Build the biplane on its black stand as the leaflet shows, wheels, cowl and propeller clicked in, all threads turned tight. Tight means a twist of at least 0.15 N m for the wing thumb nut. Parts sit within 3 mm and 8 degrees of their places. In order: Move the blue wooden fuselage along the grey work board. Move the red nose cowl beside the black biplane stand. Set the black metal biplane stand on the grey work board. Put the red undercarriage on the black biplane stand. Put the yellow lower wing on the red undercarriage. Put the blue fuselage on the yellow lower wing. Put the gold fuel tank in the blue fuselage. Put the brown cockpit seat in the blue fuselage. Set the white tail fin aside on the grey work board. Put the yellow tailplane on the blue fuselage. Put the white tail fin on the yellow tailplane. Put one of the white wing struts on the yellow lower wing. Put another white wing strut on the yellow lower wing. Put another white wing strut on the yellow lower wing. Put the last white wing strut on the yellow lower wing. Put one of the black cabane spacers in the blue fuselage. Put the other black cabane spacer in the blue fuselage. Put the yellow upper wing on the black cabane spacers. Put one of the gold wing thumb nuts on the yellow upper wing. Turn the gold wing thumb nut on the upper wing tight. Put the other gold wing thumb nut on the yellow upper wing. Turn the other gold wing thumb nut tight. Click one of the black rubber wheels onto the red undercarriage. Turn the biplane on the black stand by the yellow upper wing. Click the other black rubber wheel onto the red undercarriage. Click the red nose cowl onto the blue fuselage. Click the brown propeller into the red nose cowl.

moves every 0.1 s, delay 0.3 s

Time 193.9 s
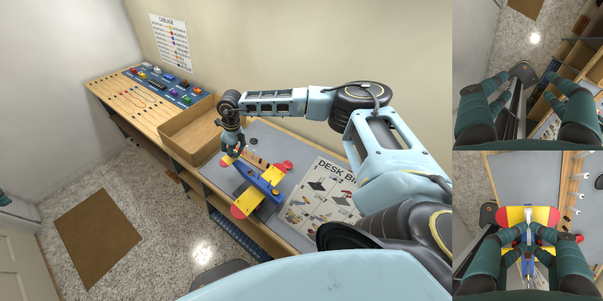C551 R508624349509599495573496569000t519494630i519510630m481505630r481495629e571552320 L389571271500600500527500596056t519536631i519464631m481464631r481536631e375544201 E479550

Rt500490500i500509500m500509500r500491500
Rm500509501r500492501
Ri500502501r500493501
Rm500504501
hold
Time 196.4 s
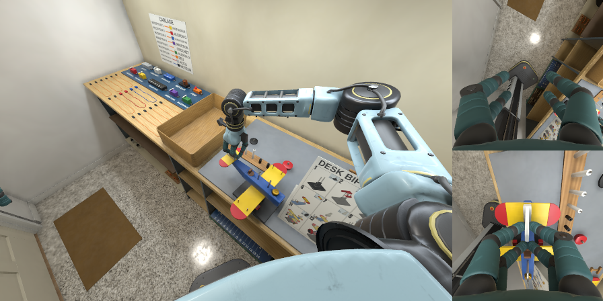C551 R510624348506600494573500569001t519491631i519508631m481506630r481494631e574552319 L389571271500600500527500596056t519536631i519464631m481464631r481536631e375544201 E479550

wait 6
R501492499
R501485499
R501482499
R501485499500501500500
R501490500500506500500
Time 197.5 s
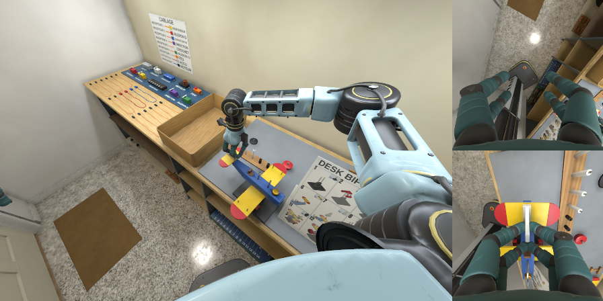C551 R510623348506600494573500569000t519492630i519507631m481505630r481495630e575551319 L389571271500600500527500596056t519536631i519464631m481464631r481536631e375544201 E479550

R500495501501513500500
R499497502502522500500
R498498502503530499500
R498497502503534499500
R498497502503535500500
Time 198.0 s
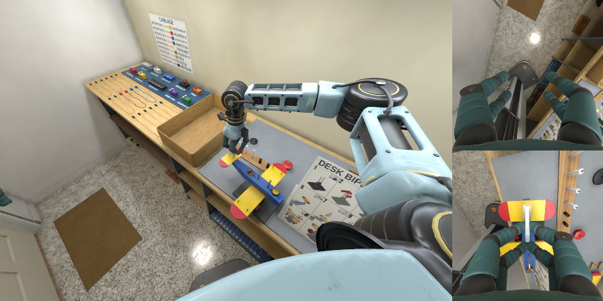C551 R510618348505600494577500564000t519492630i519507631m481505630r481495630e575550319 L389571271500600500527500596056t519536631i519464631m481464631r481536631e375544201 E479550

R498497502503535500500
R498497502503536500500e499496500
R498497502503536500500
R498497502502536501500
R498497502502536501500
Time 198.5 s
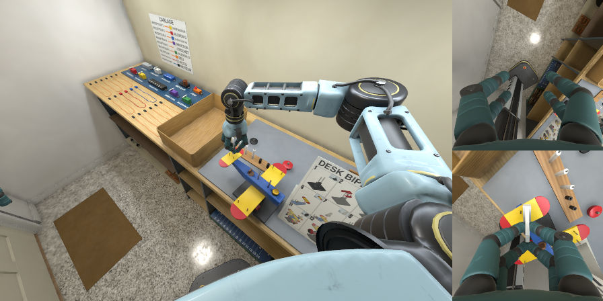C551 R508617350503600496599497514000t519492630i519507631m481505630r481495630e575549319 L389571271500600500527500596056t519536631i519464631m481464631r481536631e375544201 E479550

R499497502502536501500
R499497502502536501500
R498497502502536501500
R498497502502536501500
R498498502501536501500
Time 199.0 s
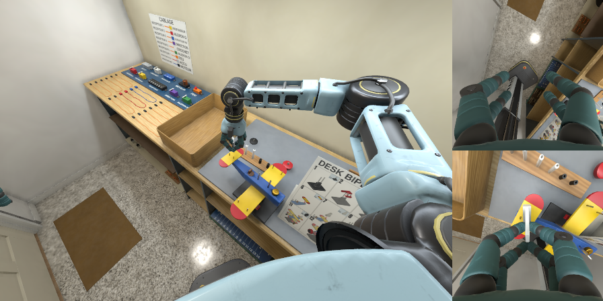C551 R507616351501600498592498460000t519492630i519507631m481505630r481495630e575548319 L389571271500600500527500596056t519536631i519464631m481464631r481536631e375544201 E479550

R498498502501536501500
R498498502501536501500e496495501
R498497502501536502500
R498496502501536502500
R498497502501535502500
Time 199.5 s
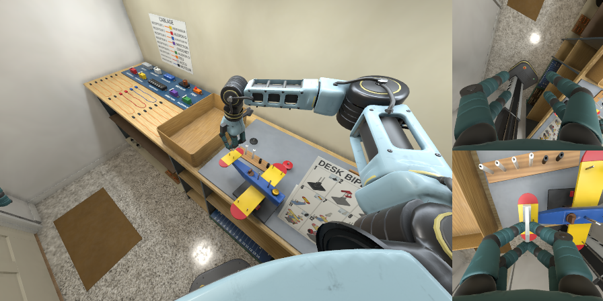C551 R506615352499600500561501421000t519492630i519507631m481505630r481495630e575549319 L389571271500600500527500596056t519536631i519464631m481464631r481536631e375544201 E479550

R498497502501535502500
R498497503500536503500
R498497503500536503500
R499498502500536503500
R498498502500536503500t500519490i500469479
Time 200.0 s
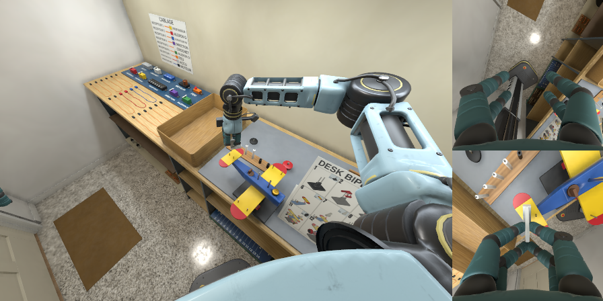C551 R504614354497600503511503401000t519492630i519507631m481505630r481495630e574547319 L389571271500600500527500596056t519536631i519464631m481464631r481536631e375544201 E479550

R498497502500536503500
R498498502500535503500
R498502502499532503500
R499508501499527503500
R500514500500518502500
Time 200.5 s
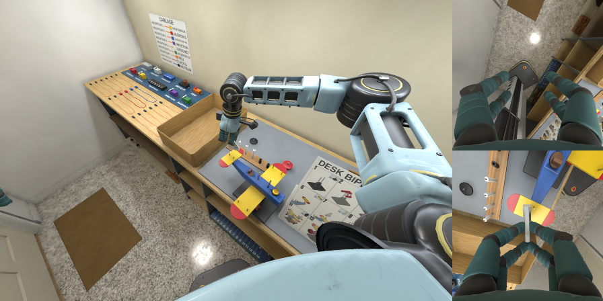C551 R503613356495600505452502412000t519492630i519507631m481505630r481495630e574547319 L389571271500600500527500596056t519536631i519464631m481464631r481536631e375544201 E479550

R501518500
R501514499
hold
hold
hold
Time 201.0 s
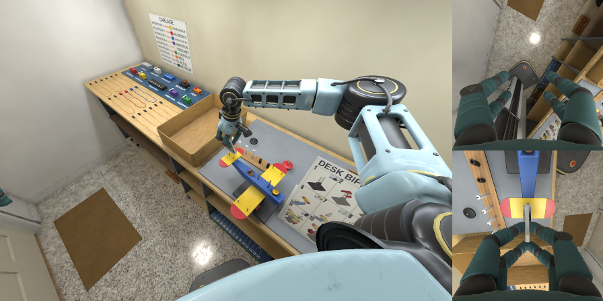C551 R502618356494600506427500431000t519492630i519507631m481505630r481495630e574550319 L389571271500600500527500596056t519536631i519464631m481464631r481536631e375544201 E479550

hold
R501502499499500501500
R502504498
R502505498498501502500e500501500
R502505498e500501500
R502506498
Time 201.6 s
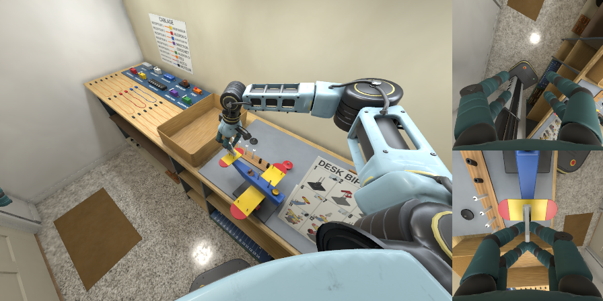C551 R502620356493600506428499431000t519492630i519507631m481505630r481495630e574550319 L389571271500600500527500596056t519536631i519464631m481464631r481536631e375544201 E479550

R502506498
R501505499
R501505499
R501505499
R501505499
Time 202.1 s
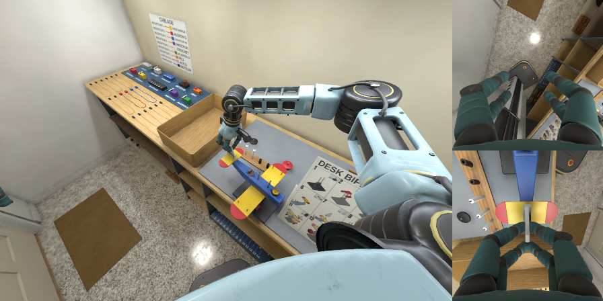C551 R503622356492600505427497432000t519492630i519507631m481505630r481495630e574551319 L389571271500600500527500596056t519536631i519464631m481464631r481536631e375544201 E479550

R501504499
R501503499
hold
hold
hold
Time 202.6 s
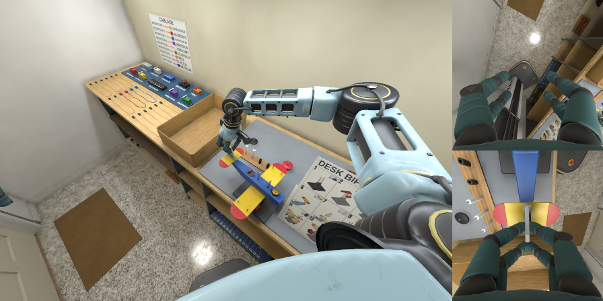C551 R503625356492600504427497432000t519492630i519507631m481505630r481495630e574552319 L389571271500600500527500596056t519536631i519464631m481464631r481536631e375544200 E479550

Rt500513494i500477487m500481489r500519489
Rt500504498i500493497m500494497r500506497
Rt500499500i500501500m500501500r500499500
Rt500497500i500503500m500503500r500497500
Rt500495500i500506500m500506500r500494500
Rt500491500i500510499m500509500r500491500
Rt500494501i500508500m500509501r500491501
Ri500505500
Ri500501500
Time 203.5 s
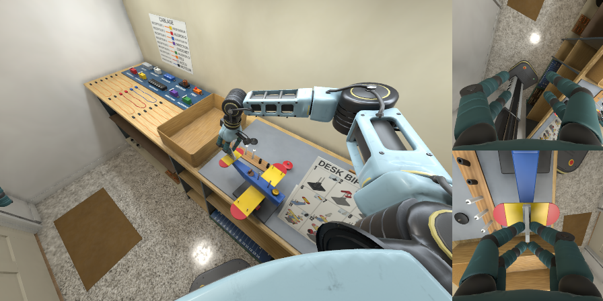C551 R503625356492600505427497432007t518488631i519511631m481508630r481491630e574552319 L389571271500600500527500596056t519536631i519464631m481464631r481536631e375544201 E479550

Rm500502500r500498500
hold
Rm500501500
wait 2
R501485499t500495499i500505500m500505500r500495500
R503470501
R512452508501499501500t500496500
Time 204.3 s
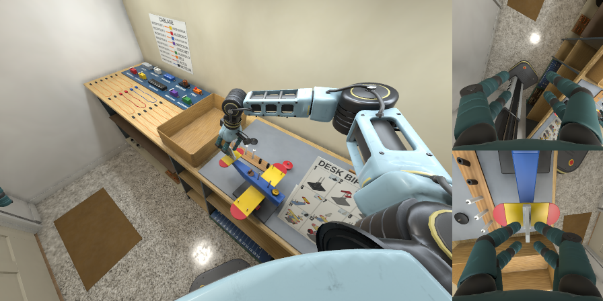C551 R503625356492600505427497432020t518482632i519518631m481518631r481482631e574552319 L389571271500600500527500596056t519536631i519464631m481464631r481536631e375544201 E479550

R524445517502498501500
R540454529503495502500m500501500
R553474538504494502500
R556504542504493502500e523503489
R552530539504494502500
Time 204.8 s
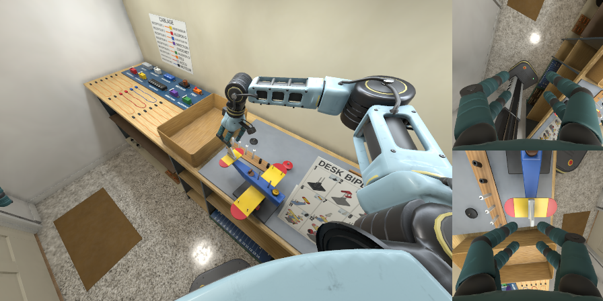C551 R508609360491599506428498431030t518477631i519523631m481522631r481477631e580546317 L389571270500600500527500596056t519536631i519464631m481464631r481536631e376544201 E479550

R540553530503496501500
R528566521503497500500
R517568512
R511562507502499500500
R506548503
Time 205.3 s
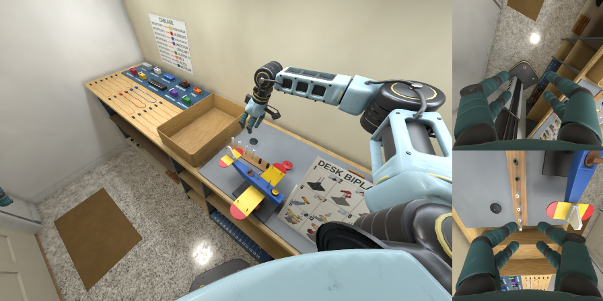C551 R528616376487599510434498424030t518477631i519523631m481523631r481477631e586552314 L389571271500600500527500596056t519536631i519464631m481464631r481536631e375544200 E479550

R503535500
R501520499
hold
hold
hold
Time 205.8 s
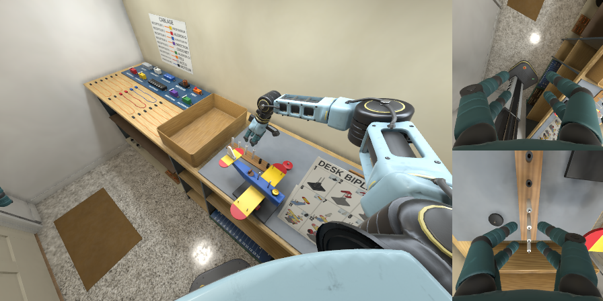C551 R532639379487599511436500423030t518477631i519523631m481523631r481477631e583559315 L389571270500600500527500596056t519536631i519464631m481464631r481536631e375544200 E479550

hold
hold
R502506496
R502514494
R502522494
R501526495
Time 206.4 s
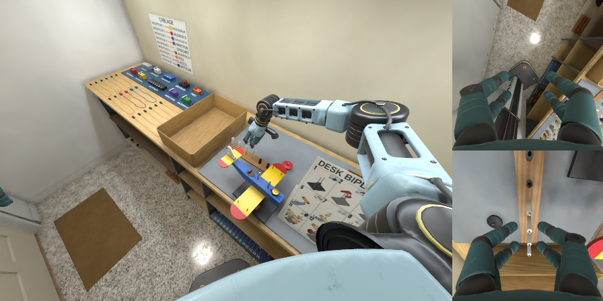C551 R532641379487598511436500424030t518477631i519523631m481523631r481477631e583560315 L389571271500600500527500596056t519536631i519464631m481464631r481536631e375544200 E479550

R501523497
R501517498
R501509499
hold
hold
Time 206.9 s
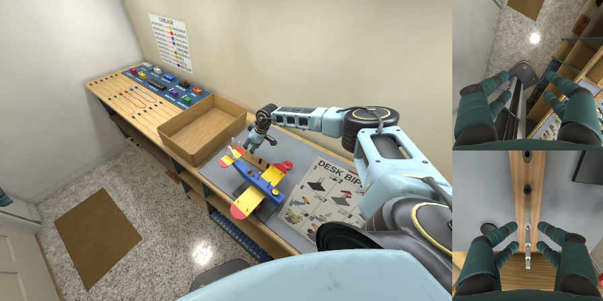C551 R533651377487598511436500424030t518477631i519523631m481523631r481477631e582564315 L389571271500600500527500596056t519536631i519464631m481464631r481536631e375544200 E479550

hold
R500499499t500506500i500495500m500495500r500505500
R499499499
Rt500506500i500495500r500505500
Rt500506500i500495500m500495500r500505500
Rt500506500i500495500m500495500r500505500
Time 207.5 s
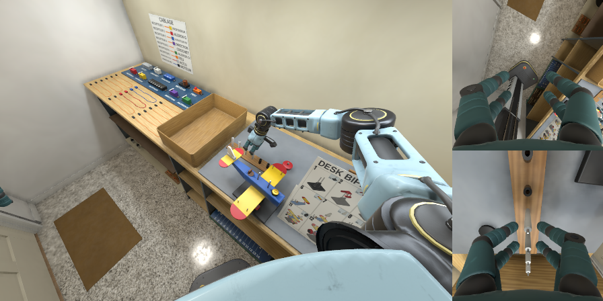C551 R532651377487598511436500424023t518481631i519520631m481520631r481480631e581564315 L389571271500600500527500596056t519536631i519464631m481464631r481536631e375544200 E479550

Rt500506500i500495500r500505500
Rt500506500i500495500m500495500r500505500
Rt500502500i500499500m500495500r500505500
R501500499500501500500t500500499r500505500
Rm500495500r500505500
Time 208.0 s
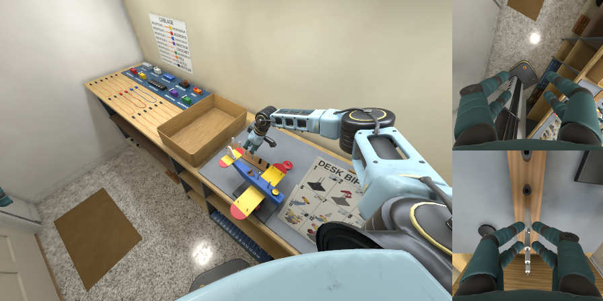C551 R532651377487598511436500424010t518489632i519515631m481514631r481486631e581564315 L389571271500600500527500596056t519536631i519464631m481464631r481536631e375544200 E479550

Rm500495500r500505500
Rm500495500r500505500
Rt500502499i500496498m500498499r500502499
Rt500503499i500495498m500497498r500503498
Rt500501500i500499500m500499499r500501499
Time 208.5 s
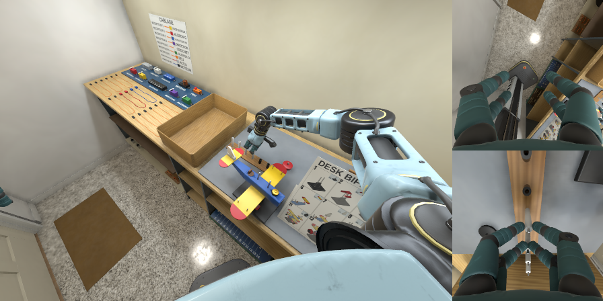C551 R532652377487598511435500424010t518488631i519515632m481508631r481493631e581564315 L389571271500600500527500596056t519536631i519464631m481464631r481536631e375544200 E479550

Rt500498500i500502500m500502500r500498500
Rt500496500i500504500m500504500r500496500
Rt500494500i500506500m500506500r500494500
Rt500491500i500509500m500513500r500486500
Ri500505500
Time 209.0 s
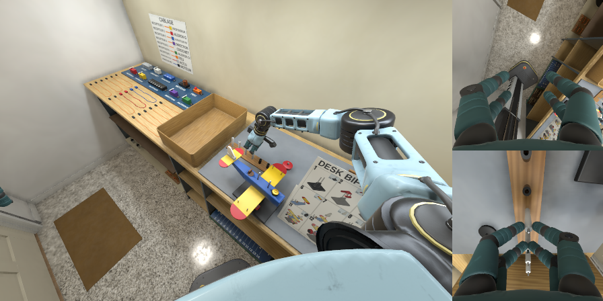C551 R532652377487598511435500424013t518487631i519516631m481509631r481492631e581564315 L389571271500600500527500596056t519536631i519464631m481464631r481536631e375544200 E479550

hold
hold
hold
hold
hold
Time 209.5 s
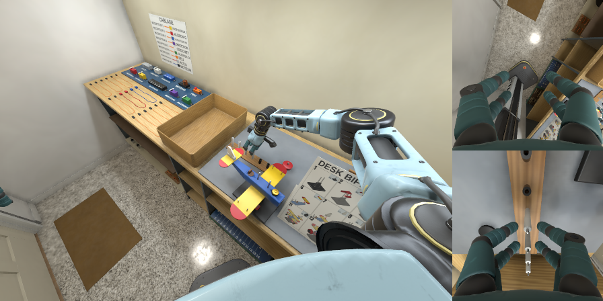C551 R532652377487598511435500424028t518478631i519522631m481522631r481478631e581564315 L389571271500600500527500596056t519536631i519464631m481464631r481536631e375544200 E479550

Rt500505500i500494500m500495500r500505500
R500499500
Rt500505500r500505500
Rt500505500i500494500m500495500r500505500
Rt500505500i500494500m500495500r500505500
Rt500505500i500494500r500505500
Rt500505500i500494500m500495500r500505500
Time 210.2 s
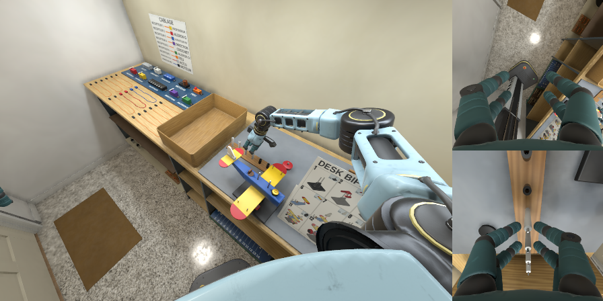C551 R532651377487598511435500424017t518483631i519517631m481517631r481483631e581564315 L389571271500600500527500596056t519536631i519464631m481464631r481536631e375544200 E479550

Rt500499500i500499499m500495500r500505500
Rt500499500r500505500
Rm500495500r500505500
Rm500495500r500505500
Rt500501500m500497500r500502500
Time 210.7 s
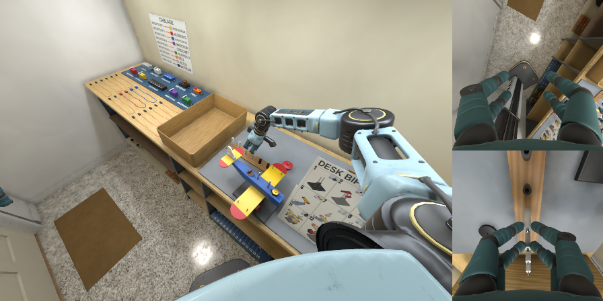C551 R532651377487598511435500424010t518486631i519513631m481510631r481491631e581564315 L389571271500600500527500596056t519536631i519464631m481464631r481536631e375544201 E479550

Rt500505498i500493498m500495497r500506497
Rt500509496i500487495m500489494r500511494
Rt500511495i500483493m500486492r500515492
Rr500514492
hold
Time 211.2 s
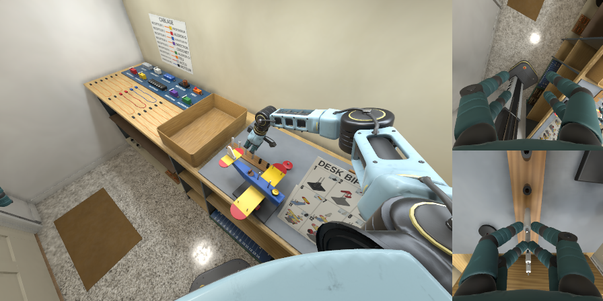C551 R532652377487598511435500424007t518488631i519511631m481506630r481494631e581564315 L389571271500600500527500596056t519536631i519464631m481464631r481536631e375544200 E479550

hold
hold
hold
hold
hold
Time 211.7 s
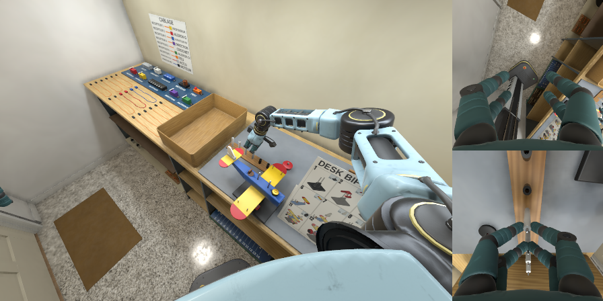C551 R532652377487598511435500424006t518488630i519511631m481506630r481495630e581564315 L389571271500600500527500596056t519536631i519464631m481464631r481536631e375544200 E479550

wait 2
R501488498
R502474497e509485498
R505456491
R508444484500501500500
R512437478500502500500
R514435474500503500500
R516437471499503500500
R518442468499503500500
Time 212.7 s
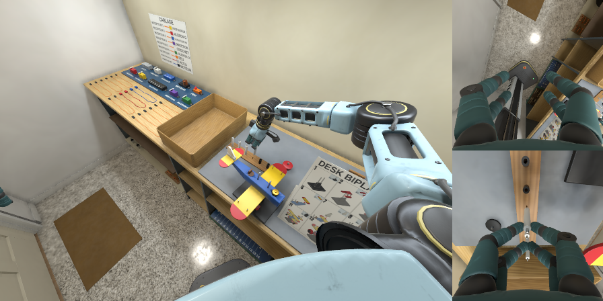C551 R534639375487598512435500424006t518488630i519511631m481506630r481495630e587558313 L389571270500600500527500596056t519536631i519464631m481464631r481536631e375544200 E479550

R523460459499504500500
R527481452499504500500
R526504453499504500500
R522519462499504500500
R513525476
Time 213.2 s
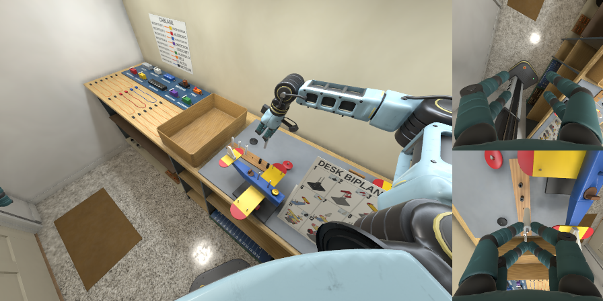C551 R541613362487598513431501428006t518488630i519511631m481506630r481495630e602550302 L389571271500600500527500596056t519536631i519464631m481464631r481536631e375544201 E479550

R506524488
R502516496
hold
hold
hold
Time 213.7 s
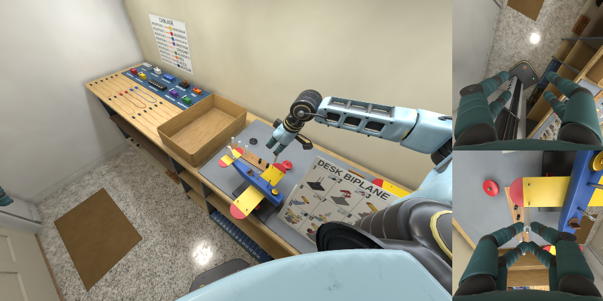C550 R548620348488598513427500431006t518488630i519511631m481506630r481495630e611552291 L389571271500600500527500596056t519536631i519464631m481464631r481536631e375544201 E479550

hold
R499500497499500501500
R498502496
R499502497499500501500
hold
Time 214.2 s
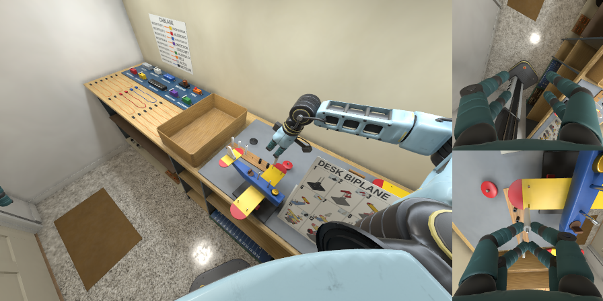C551 R548621348488598513427500431006t518488630i519511631m481506630r481495630e611553291 L389571271500600500527500596056t519536631i519464631m481464631r481536631e375544201 E479550

hold
hold
R500500498
R500501498t500509497i500484492
R500503499
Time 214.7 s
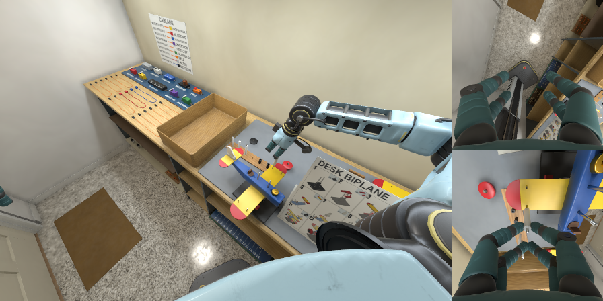C551 R548622347487598512427499431006t518488630i519511631m481506630r481495630e611553290 L389571271500600500527500596056t519536631i519464631m481464631r481536631e375544201 E479550

R500504499
R500505499
R500506499
R501506499
R501506499
R501506499
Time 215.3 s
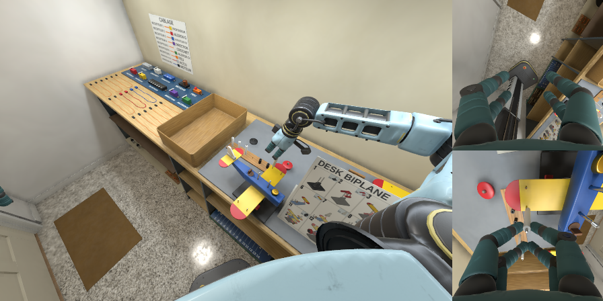C551 R548624347487598512427499431006t518488631i519510630m481506630r481495630e611553291 L389571271500600500527500596056t519536631i519464631m481464631r481536631e375544201 E479550

R500506499
R500506499
R500506499
R501506499
R500500499
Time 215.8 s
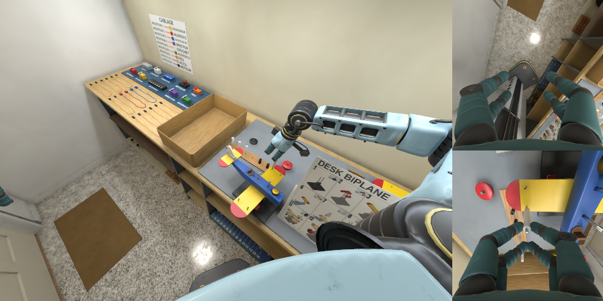C551 R548626347487598512427499431006t518488631i519510630m481506630r481495630e611553291 L389571271500600500527500596056t519536631i519464631m481464631r481536631e375544201 E479550

hold
hold
hold
R501499499
hold
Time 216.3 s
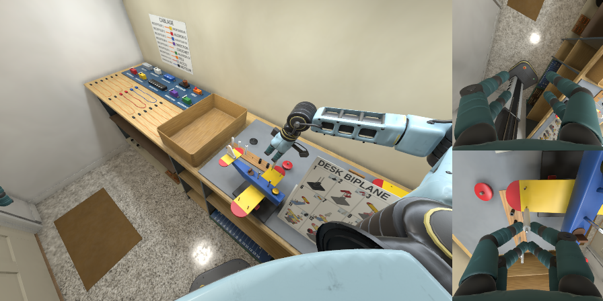C550 R548627347487598512427499431006t518488631i519510630m481506630r481495630e611553292 L389571271500600500527500596056t519536631i519464631m481464631r481536631e375544201 E479550

hold
R500500499
R500501499
R500503499
R501505499
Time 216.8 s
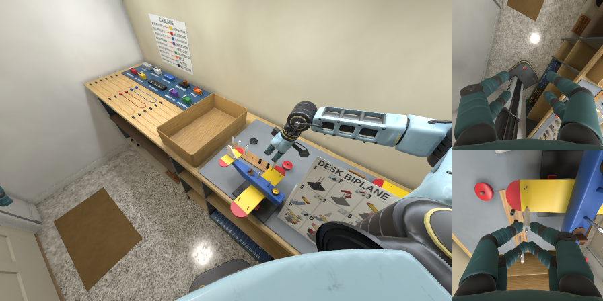C551 R548627347487598512427499431006t518488631i519510630m481506630r481495630e611553291 L389571271500600500527500596056t519536631i519464631m481464631r481536631e375544201 E479550

R501506499
R501500499
hold
Rt500510496i500486494
hold
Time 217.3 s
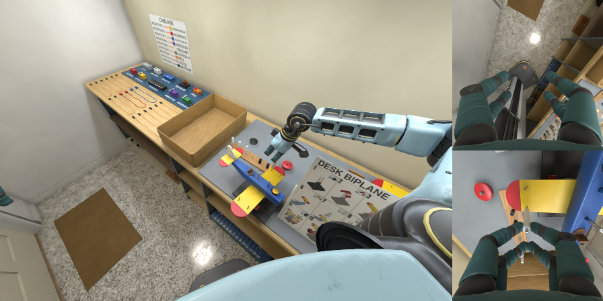C550 R548628347487598512427499431006t518488631i519510630m481506630r481495630e611554292 L389571271500600500527500596056t519536631i519464631m481464631r481536631e375544201 E479550

R500500499
hold
hold
hold
R501494499
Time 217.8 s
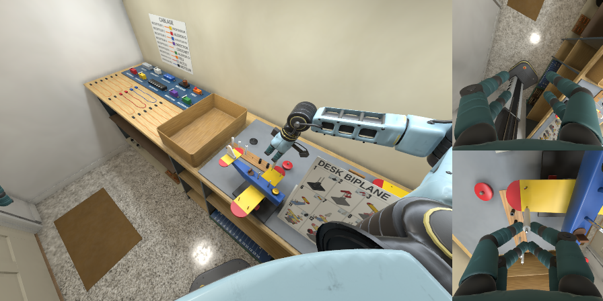C551 R548627347487598512427499431006t518488631i519510630m481506630r481495630e611554291 L389571271500600500527500596056t519536631i519464631m481464631r481536631e375544201 E479550

R501488499
R501485499501500501500
R500487499
R500492499
R500496499
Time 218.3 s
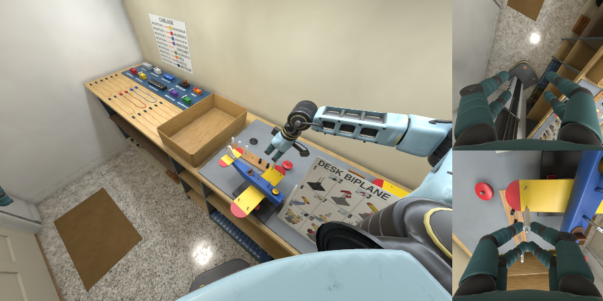C551 R548625347487598512427499431006t518488631i519510630m481506630r481495630e611553290 L389571271500600500527500596056t519536631i519464631m481464631r481536631e375544201 E479550

hold
hold
hold
R500500499499500499500
R499502499498500497500
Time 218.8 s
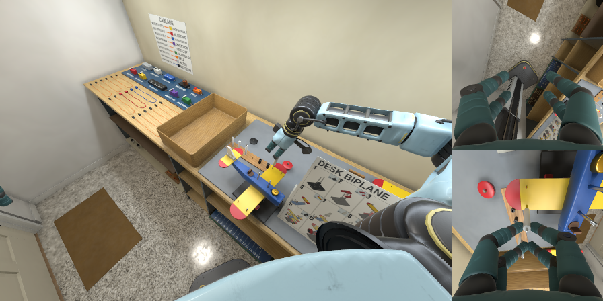C551 R548622347486598513427499431006t518488631i519510630m481506630r481495630e612553290 L389571271500600500527500596056t519536631i519464631m481464631r481536631e375544201 E479550

R499504500
R499505500499500498500
R500506499
R500506499
R501506499
R501505499
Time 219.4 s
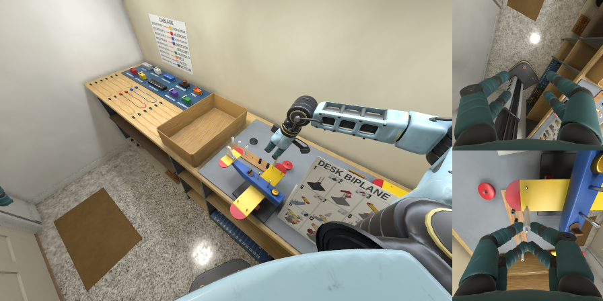C551 R548623347489599511427499431006t518488631i519510630m481506630r481495630e610553292 L389571271500600500527500596056t519536631i519464631m481464631r481536631e375544201 E479550

R500505499
R500506499
R500506499
R501506499
R501506499
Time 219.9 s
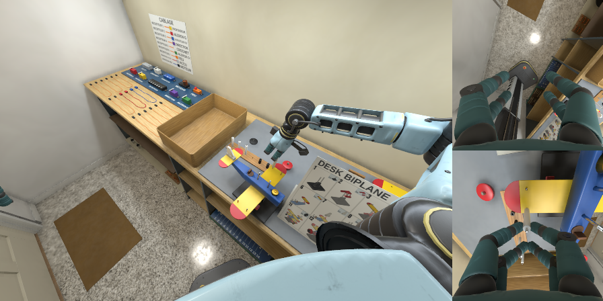C551 R547626347489599511427499431006t518488631i519510630m481506630r481495630e610554293 L389571271500600500527500596056t519536631i519464631m481464631r481536631e375544201 E479550

R500506499
R500504499
hold
hold
hold
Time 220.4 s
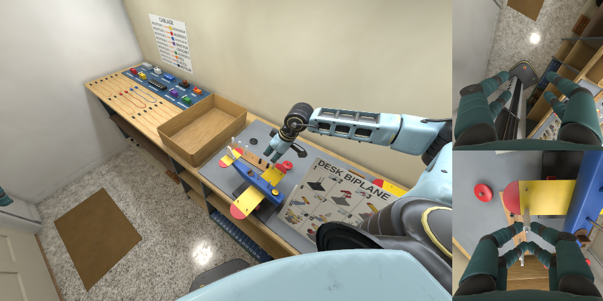C551 R547629347489599511427499431006t518488631i519510630m481506630r481495630e609554293 L389571271500600500527500596056t519536631i519464631m481464631r481536631e375544201 E479550

hold
Rt500505498i500493497m500493497r500507497
Rt501500500i500499500m500499500r500499500
Rt500498500i500502500m500502500r500498500
Rt500496500i500504500m500504500r500496500
Rt500491500i500510500m500512500r500488500
Ri500510500m500512500r500488500
Rt500496500i500506500r500490500
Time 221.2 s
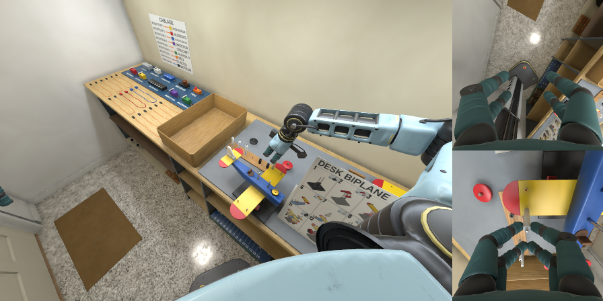C551 R548630347489599511427499431009t519486631i519512631m481507631r481493631e609554293 L389571271500600500527500596056t519536631i519464631m481464631r481536631e375544201 E479550

Rm500505500
hold
hold
hold
Ri500500501
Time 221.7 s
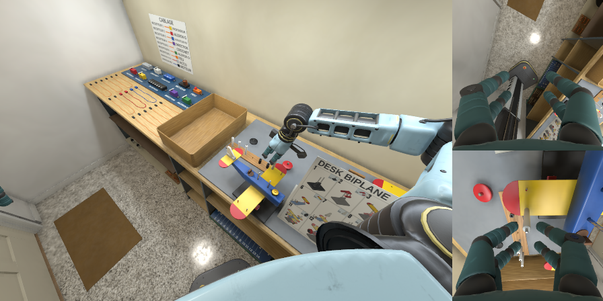C551 R548630347489599511427499431026t519478631i519521631m481520631r481480631e609554293 L389571271500600500527500596056t519536631i519464631m481464631r481536631e375544201 E479550

R500496499t500498500i500502501m500503501r500497501
R500485499
R498473503500499500500t500499500r500498500
R489463516i500501500m500501500
R480462531500497500500
